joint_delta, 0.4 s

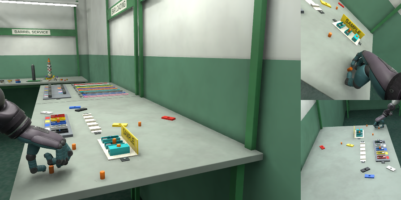R joints 63 65 40 114 -53 -4 -24, 476 -95 6, 4 3 -100, 86 50 5, 13, tips 17 27 107, 17 65 108, 6 44 74, -10 40 66, -21 39 60. Torso joints 745. Base. Camera 759 -671 302, -5 98 -19, 100 5 -1

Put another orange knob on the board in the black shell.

R494505492497500493498492t500505500i501492500m500500500r500500500l500500499 B500500500
